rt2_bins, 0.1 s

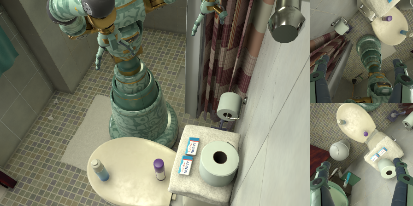R 445 -130 784, 0 0 -100, 0 100 0, 83, tips 0 -50 96, 0 49 97. L 422 164 743, 0 0 -100, 0 -100 0, 83, tips 0 50 96, 0 -49 97. Camera 951 -214 1284, -55 18 -82, 43 90 -9

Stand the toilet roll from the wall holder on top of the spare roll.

0 128 128 119 128 128 128 0 128 128 128 128 128 128 129 128 119 128 128 128 0 128 128 128 128 128 128
